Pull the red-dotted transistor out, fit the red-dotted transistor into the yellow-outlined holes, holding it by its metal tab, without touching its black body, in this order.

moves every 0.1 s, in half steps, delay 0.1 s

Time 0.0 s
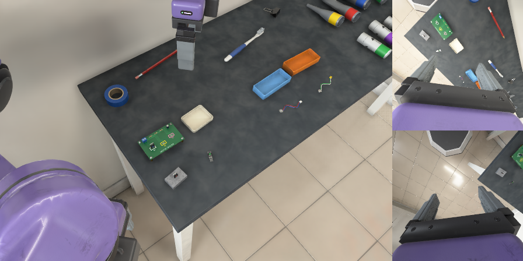C558 R473613264500600500515500599094e446556185 L498610362500600500515500599094e436534309

hold
L500502500500502500500
L500510496498508502500
L502524490498522504500
L502542482494538508500
L504560472492554510500
L503578462488570512500e526506526
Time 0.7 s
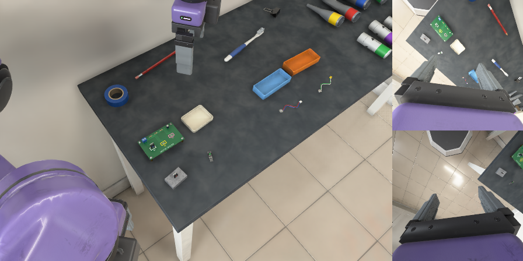C558 R473613264500600500515500599094e446556185 L498613361498600499525502597094e437534310

L499590452484584510500e532508529
L495598442478596510500e535510533
L491602434474604508500e535510539
L485604426468610505500e537514543
L479600418464614501500e535514545
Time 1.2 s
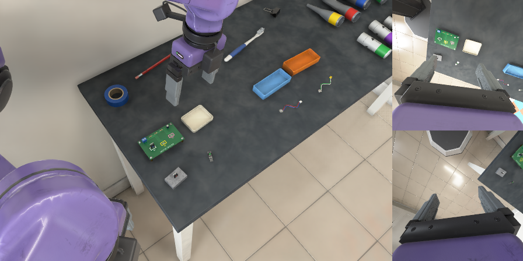C558 R473613264500600500515500599094e446556185 L498632350486599490576516563094e444536317

L475594414462614497500e535516545
L473584412460610493500e533516543
L471572414458604491500e531518541
L473560418458596489500e527518538
L475548424462584487500e521516536
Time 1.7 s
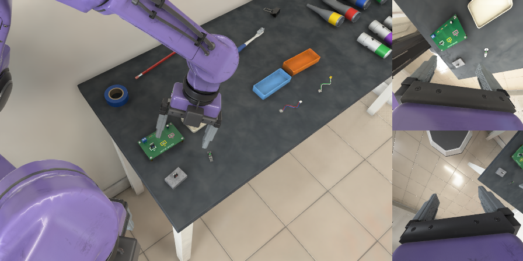C558 R473613264500600500515500599094e446556185 L493652332475595479596521481094e452540326

L477538434466570487500e518514530
L481526446472556488500e514510524
L487518462478540490500e510508518
L490510476486524494500
L496504490494512498500
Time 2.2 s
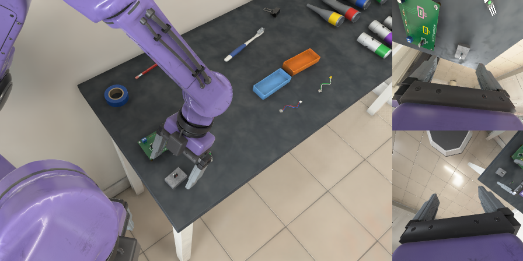C558 R473613264500600500515500599094e446556185 L489660319470591471573503432094e456543332

hold
L500500500
hold
hold
L500500500500500500460
L500500500500500500460
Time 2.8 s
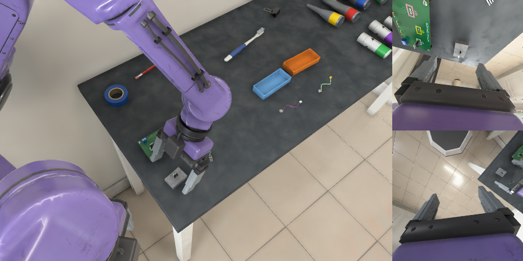C558 R473613264500600500515500599094e446556185 L488661317469591471570500428094e456543333

L500500500500500500460
L500500500500500500469
hold
hold
hold
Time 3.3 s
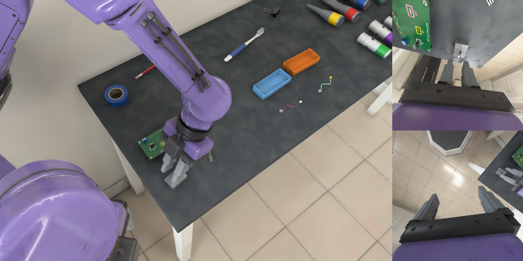C558 R473613264500600500515500599094e446556185 L488661317469591471570500428023e456543333

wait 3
L500506500
L500512502
L500516502
L500514502
L500512500
hold
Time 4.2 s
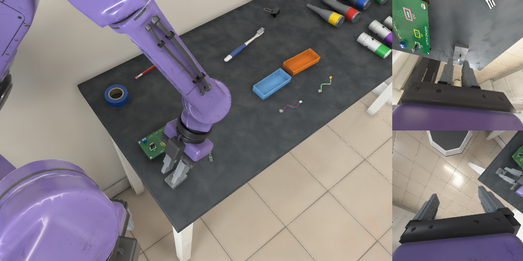C558 R473614264500600500515500599094e446556185 L489664318469591471570500428023e458544333

hold
hold
L500500500500500498497
hold
L500500500500500500497
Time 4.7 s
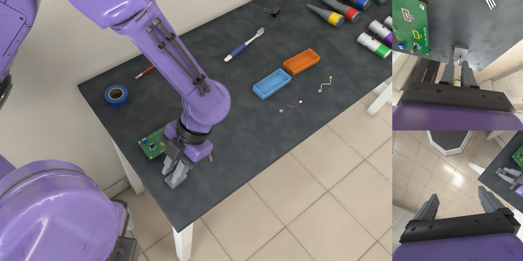C558 R473613264500600500515500599094e446556185 L489664317470591471570500428020e458545333

hold
L500500500500500500497
hold
L500500500500500500497
hold
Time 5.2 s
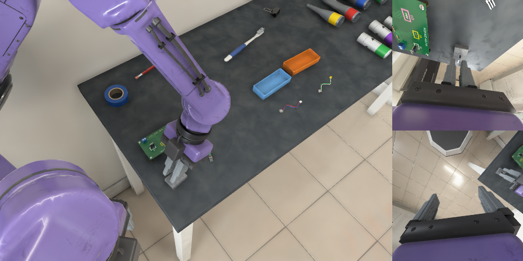C558 R473614264500600500515500599094e446556185 L489664317470591471570500428011e458545334

L500500500500500500497
hold
L500500500500500500497
hold
hold
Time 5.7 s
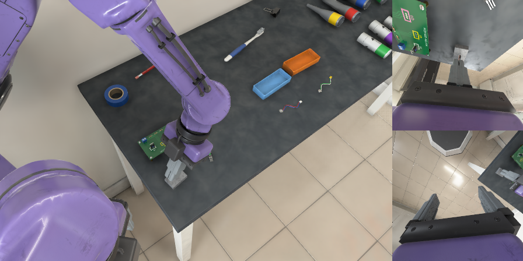C558 R473613264500600500515500599094e446556185 L489664317470591471570500428000e458545334

hold
L500496500
L500492500
L500486500
L500480500
L498474500
L498470500
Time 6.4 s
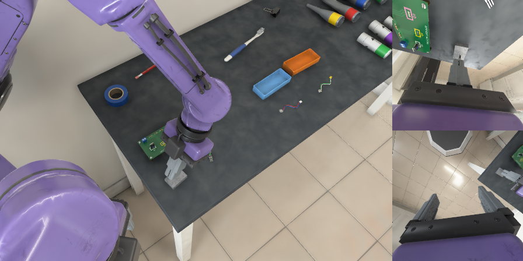C558 R473613264500600500515500599094e446556185 L489662317470591471570500428001e457544334

L498470500
L500470500
L500474500
L500478500
hold
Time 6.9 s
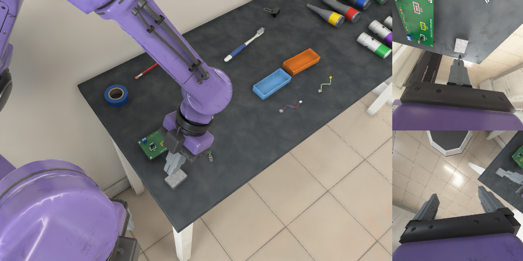C558 R473614264500600500515500599094e446556185 L488656317470591471570500428000e453541334

hold
hold
hold
L496500512500502500500e498500500
L490500530500504500500e496498506
L479498558500510500500e490496518
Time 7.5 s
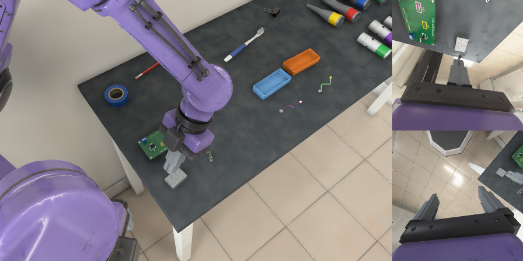C558 R473614264500600500515500599094e446556185 L488655318470591471569500428000e452540334

L469500580500514500500e488494530
L464500597500518500500e485494538
L462502597500518500500e487496536
L473512574500514500500
L483522544
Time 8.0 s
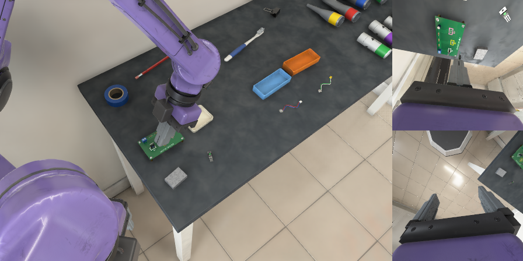C558 R473613264500600500515500599094e446556185 L482655336467591474561499421000e449539340

L494522516
L500516506502502500500
L500508500
hold
hold
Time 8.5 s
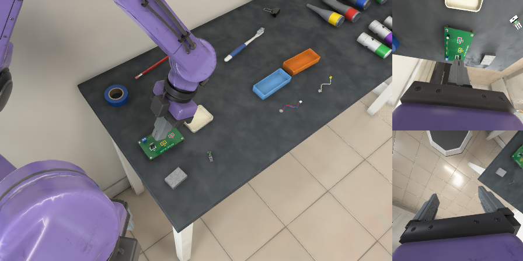C558 R473614264500600500515500599094e446556185 L480659340466591475559500419000e451541342

hold
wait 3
L498506500
L498512502
L498514502
L500512502
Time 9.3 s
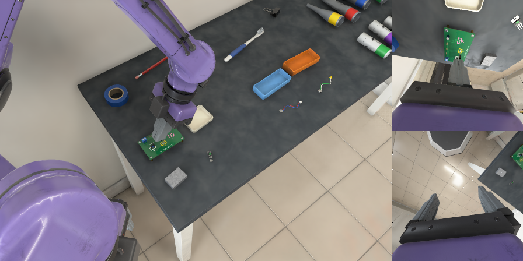C558 R473613264500600500515500599094e446556185 L480660340466591475559500419000e451541342

L500508500
L500504498
hold
hold
L502504498
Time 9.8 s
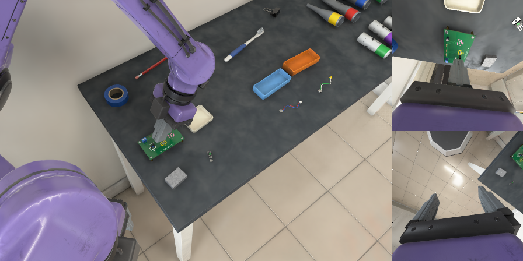C558 R473613264500600500515500599094e446556185 L480661340466591475559500419000e452542343

hold
hold
L500504502
hold
hold
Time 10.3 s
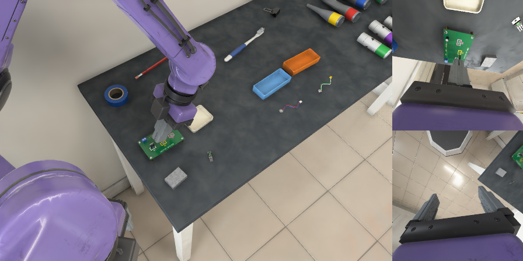C558 R473613264500600500515500599094e446556185 L480661340466591475559500419000e452542343

hold
L500504500
hold
L500506498
hold
hold
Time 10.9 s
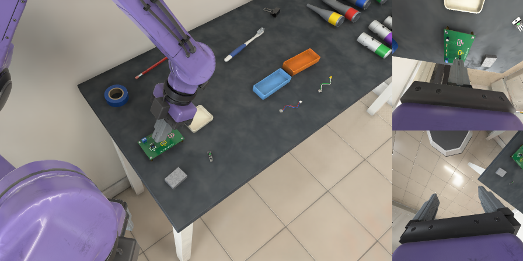C558 R473613264500600500515500599094e446556185 L480661340466591475559500419000e452542343

L500506500
hold
hold
L500504502
L498502502
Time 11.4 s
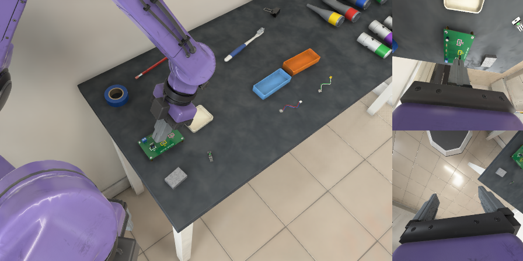C558 R473613264500600500515500599094e446556185 L480661340466591475559500419000e452542343

hold
L500502500
L502502498
hold
L502502498
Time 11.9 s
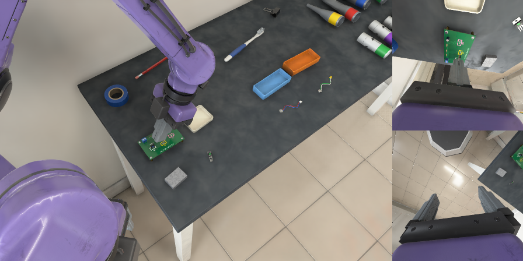C558 R473613264500600500515500599094e446556185 L480661340466591475559500419000e452542343

L502502498
R500500500 L500502498
L498502500
hold
L498500502
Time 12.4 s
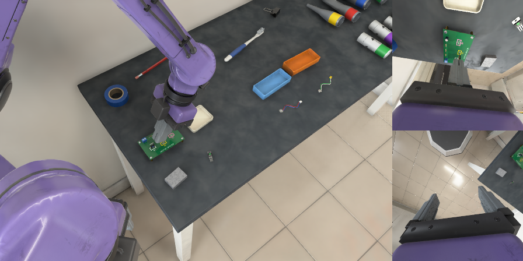C558 R473613264500600500515500599094e446556185 L480661339466591475559500419000e452542343

hold
L500500500
hold
L502502500
hold
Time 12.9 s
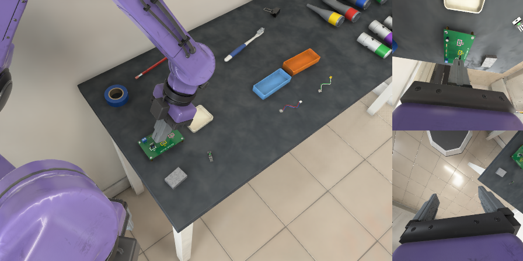C558 R473613264500600500515500599094e446556185 L480661340466591475559500419000e452542343

hold
L500500500
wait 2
L500504500
L500510500
L500514500
L500514500
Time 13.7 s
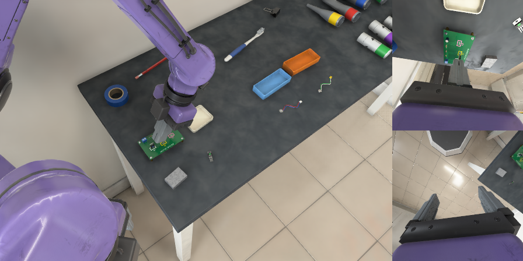C558 R473613264500600500515500599094e446556185 L480662340466591475559500419000e453542343

L500512500
hold
L500502500
L500500500
hold
hold
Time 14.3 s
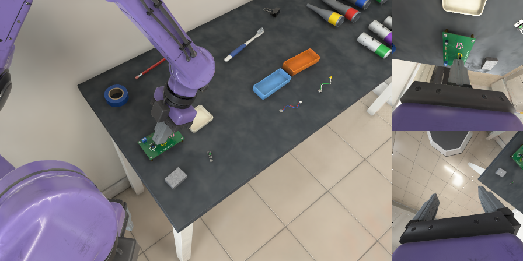C558 R473613264500600500515500599094e446556185 L480663340466591475559500419000e454543344

hold
L500500500500500500532
hold
hold
hold
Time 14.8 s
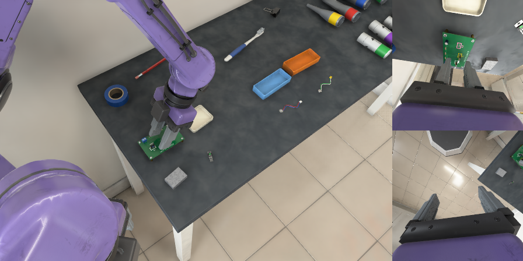C558 R473613264500600500515500599094e446556185 L480663340466591475559500419033e454543344

L500498500
L500492500
L500484500
L502468500e480484490
L504454502e472478488
L512436508e466474487
L518428512e466476493
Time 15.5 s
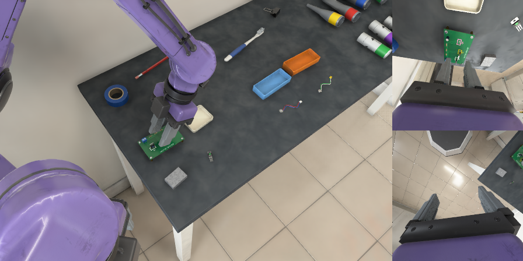C558 R473614264500600500515500599094e446556185 L481659340466591475559500419033e451541342

L522430516e470480496
L522440516
L516456512
L512470508
hold
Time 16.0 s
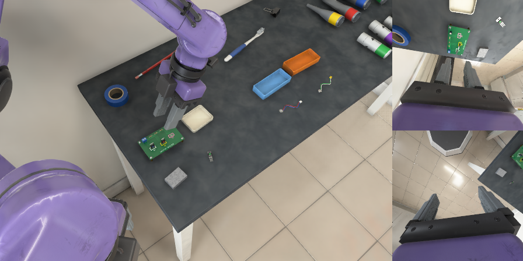C558 R473613264500600500515500599094e446556185 L484645343466591475559500419033e445536341

hold
hold
hold
hold
hold
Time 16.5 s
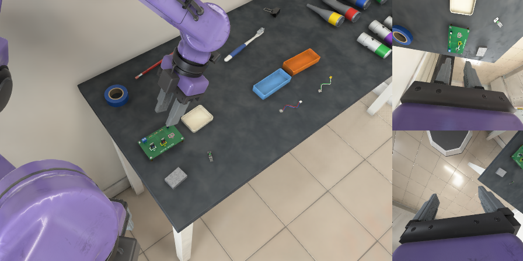C558 R473613264500600500515500599094e446556185 L485643343466591475559500419033e444536342

hold
hold
hold
hold
hold
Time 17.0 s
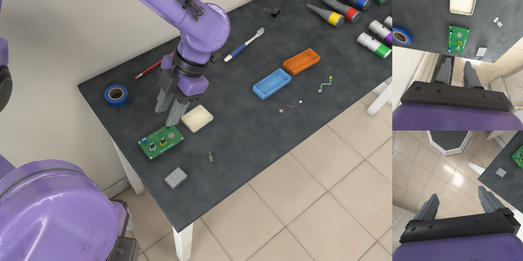C558 R473613264500600500515500599094e446556185 L485643343466591475559500419033e444536342

done
